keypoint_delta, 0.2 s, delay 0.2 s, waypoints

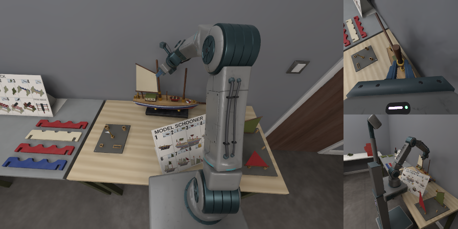R -73 459 678, -57 76 32, 50 1 87, 19. Base. Head -7 51. Camera 801, 0 78 63, 100 0 0

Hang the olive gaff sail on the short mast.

R500500500493500488506500511 B500500500 E500499
